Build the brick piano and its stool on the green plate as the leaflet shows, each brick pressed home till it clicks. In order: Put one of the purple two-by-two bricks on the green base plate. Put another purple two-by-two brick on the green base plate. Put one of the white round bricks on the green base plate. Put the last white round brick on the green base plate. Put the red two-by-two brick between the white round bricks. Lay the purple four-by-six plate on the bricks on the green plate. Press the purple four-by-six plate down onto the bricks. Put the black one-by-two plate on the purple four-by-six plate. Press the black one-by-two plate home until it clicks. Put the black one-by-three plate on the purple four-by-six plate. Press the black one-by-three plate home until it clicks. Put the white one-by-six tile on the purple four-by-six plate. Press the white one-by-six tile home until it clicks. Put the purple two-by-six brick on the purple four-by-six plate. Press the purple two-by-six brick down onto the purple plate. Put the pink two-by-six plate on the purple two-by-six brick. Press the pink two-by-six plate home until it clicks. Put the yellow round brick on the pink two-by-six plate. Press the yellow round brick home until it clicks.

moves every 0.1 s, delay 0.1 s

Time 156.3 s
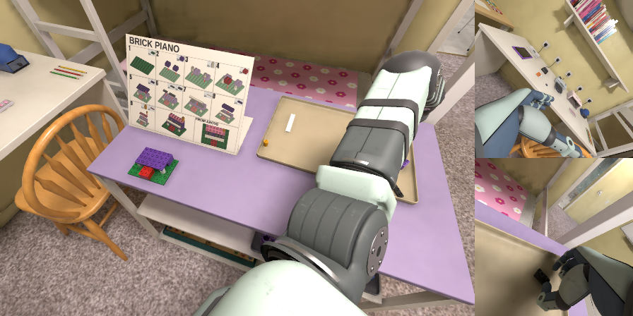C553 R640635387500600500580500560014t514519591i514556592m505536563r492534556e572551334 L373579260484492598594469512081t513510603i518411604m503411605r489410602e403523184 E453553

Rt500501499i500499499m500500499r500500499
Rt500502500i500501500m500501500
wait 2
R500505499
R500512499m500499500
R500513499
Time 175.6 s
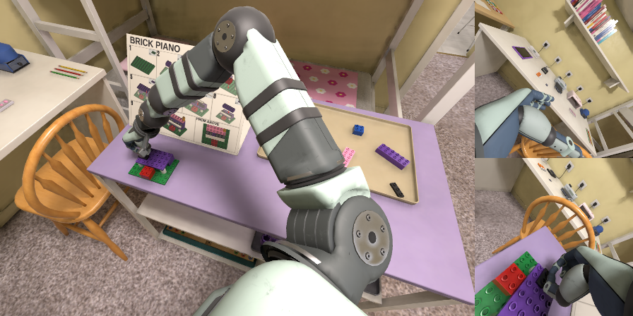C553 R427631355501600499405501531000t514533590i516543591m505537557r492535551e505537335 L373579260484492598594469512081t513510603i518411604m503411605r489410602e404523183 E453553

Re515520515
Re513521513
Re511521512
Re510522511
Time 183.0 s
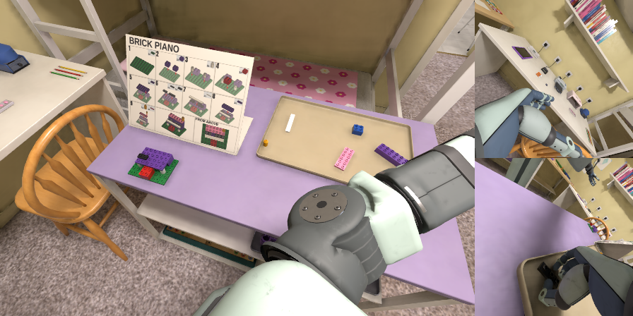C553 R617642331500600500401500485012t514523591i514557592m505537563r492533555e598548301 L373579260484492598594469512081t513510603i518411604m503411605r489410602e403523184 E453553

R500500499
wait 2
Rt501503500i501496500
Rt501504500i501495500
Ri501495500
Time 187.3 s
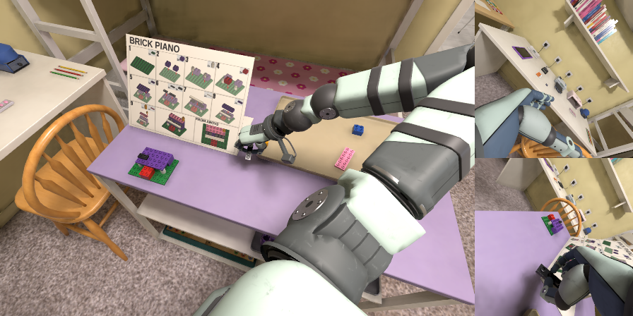C553 R505622351496599514403493523005t515526591i515549592m506538553r492535548e584533314 L373580260484492598594469513081t513510603i518411604m503411605r489410602e403523184 E453553

R464499500498520504500e496553532
R470499501498520503500e495572533
R473499501498519503500
R475499501498519502500
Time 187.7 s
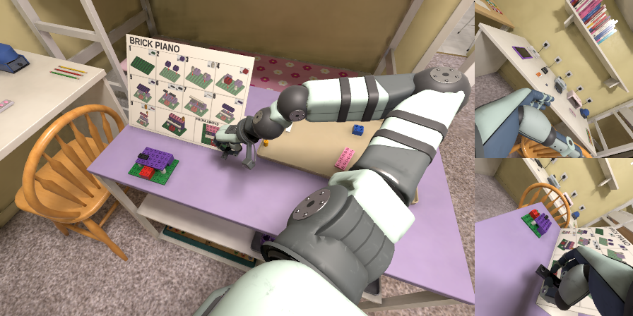C553 R489622351494599510415490552005t515526591i515549592m506538553r492535548e580563331 L373579260484492598594469512081t513510603i518411604m503411605r489410602e403523184 E453553

R476500500498520502500e450558532
R479499499499518501500e448533528
R485499499499513500500e462505520
R489499499499509500500e473485513
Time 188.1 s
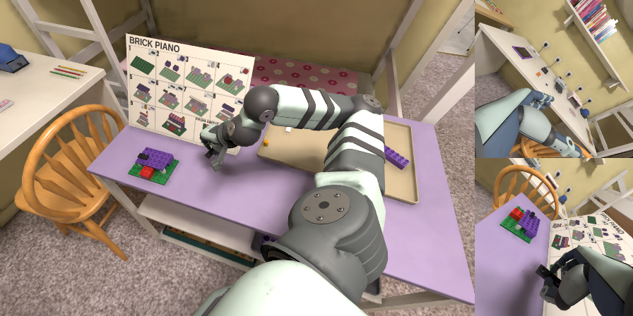C553 R480622351494599509431489571005t515526591i515549592m506538553r492535548e562577342 L373580260484492598594469513081t513510603i518411604m503411605r489410602e404523183 E453553

R491500498499509501500e477478511
R491500499499509501500e477474510
R489500499499510501500e471467508
R487499500499512500500e463461507
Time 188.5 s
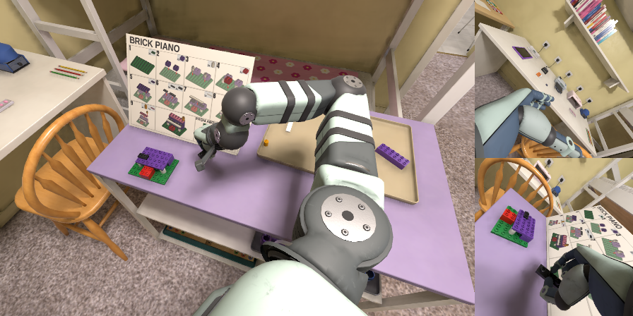C553 R475622350494599508441490580005t515526591i515549592m506538553r492535548e552566346 L373579260484492598594469512081t513510603i518411604m503411605r489410602e403523184 E453553

R486499500498514500500e458461504
R483499499498516501500e452461500
R480499499498518501500e445461495
R479498499498520501500e443465489
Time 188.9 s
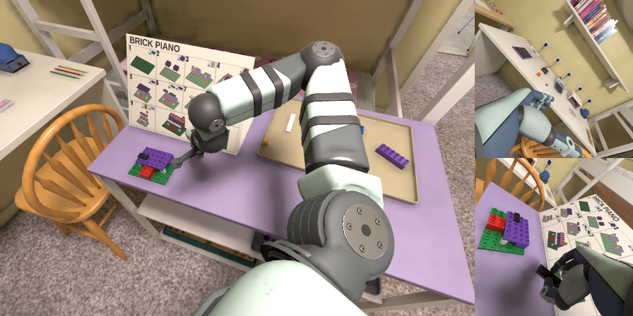C553 R469622351495600507457491590005t515526591i515549592m506538553r492535548e538554347 L373579260484492598594469512081t513510603i518411604m503411605r489410602e404523183 E453553

R478499499498520501500e444470484
R477499499498520500500e446475480
R477499499498520500500e449480477
R476499499498520500500e453484475
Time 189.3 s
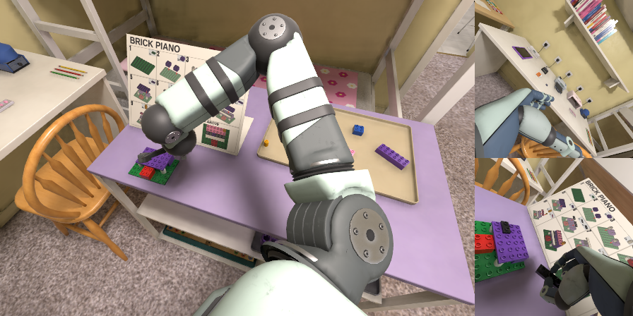C553 R459622350497600505488495599005t515526591i515549592m506538553r492535548e510538338 L373579260484492598594469512081t513510603i518411604m503411605r489410602e404523183 E453553

R475499499498520500500e455488473
R473500499498520500500e455493470
R471502499498519499500e455499468
R474508499498517499500e458507470
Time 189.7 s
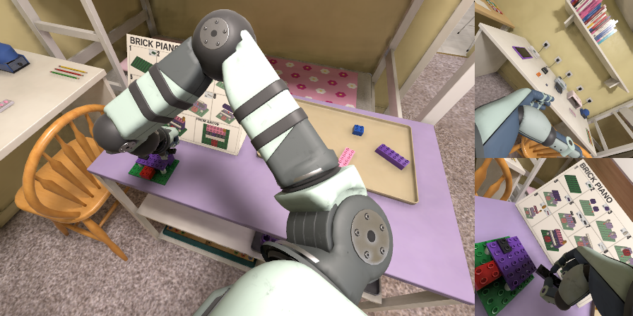C553 R447623350499600503517497598005t515526591i515549592m506538553r492535548e492535326 L373579260484492598594469512081t513510603i518411604m503411605r489410602e404523183 E453553

R479514499498515498500e464515475
R487518500498510499500e473516482
R495518500e484510488
R500512501e493504493
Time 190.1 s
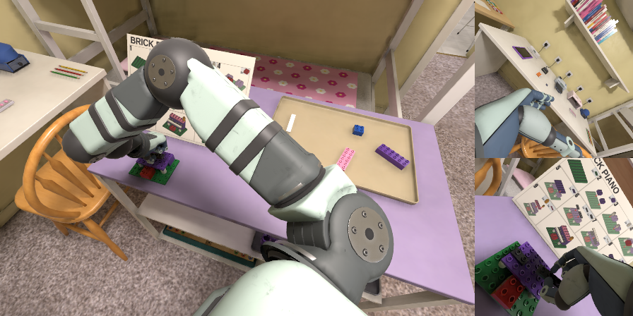C553 R441630350501600500532499595005t515526591i515549592m506538553r492535548e481540318 L373580260484492598594469512081t513510603i518411604m503411605r489410602e404523183 E453553

R502504500499500501500e498500497
Re500499499
R501499500
hold
